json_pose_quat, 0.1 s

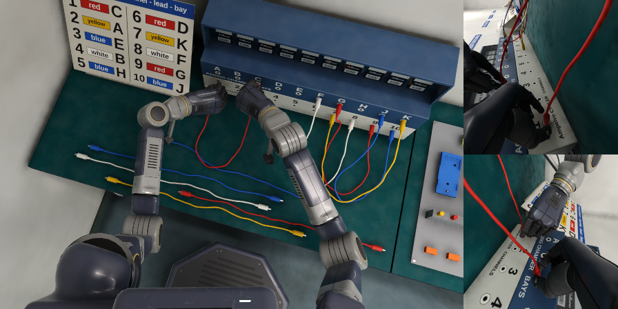R 624 79 129, 81 2 -58, -1 100 3, 0, tips 14 36 124, 17 57 126, 7 45 63, -10 43 56, -22 41 51. L 625 195 54, 84 0 -55, -3 100 -3, 13, tips 15 -27 124, 15 -67 125, 6 -43 74, -10 -40 66, -21 -39 60. Base. Camera 149 -10 1148, 27 9 -96, 29 -96 -1
{"right": {"position": [0.624, 0.079, 0.129], "rotation": [0.456, 0.005, 0.890, 0.017], "gripper": 0.000, "thumb": [0.014, 0.036, 0.124], "index": [0.017, 0.057, 0.126], "middle": [0.007, 0.045, 0.063], "ring": [-0.010, 0.043, 0.056], "little": [-0.022, 0.041, 0.051]}, "left": {"position": [0.625, 0.195, 0.054], "rotation": [0.475, -0.020, 0.880, -0.008], "gripper": 0.013, "thumb": [0.015, -0.027, 0.124], "index": [0.015, -0.067, 0.125], "middle": [0.006, -0.043, 0.074], "ring": [-0.010, -0.040, 0.066], "little": [-0.021, -0.039, 0.060]}, "base": [0.000, 0.000, 0.000]}

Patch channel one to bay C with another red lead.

{"right": {"position": [0.633, 0.077, 0.130], "rotation": [0.458, 0.007, 0.889, 0.016], "thumb": [0.018, 0.069, 0.109], "index": [0.022, 0.025, 0.109], "middle": [0.007, 0.045, 0.064], "ring": [-0.010, 0.044, 0.056], "little": [-0.021, 0.041, 0.051]}, "left": {"position": [0.626, 0.195, 0.053], "thumb": [0.015, -0.028, 0.124], "ring": [-0.010, -0.040, 0.065], "little": [-0.022, -0.039, 0.059]}}
